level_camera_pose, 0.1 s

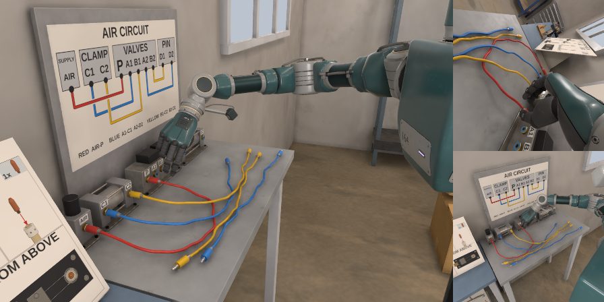R -139 376 833, -36 93 0, -14 -6 -99, 20, tips 15 29 124, 23 65 125, 6 64 126, -10 41 66, -22 39 59. Base. Camera 454, 0 37 93, 100 0 0
R465594458464593500486494401020t500500500i500500500m500500500r500500500l500500500 B500500500

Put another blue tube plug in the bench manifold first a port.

R471590464466594504471493405022t500499500i501500500m500501500
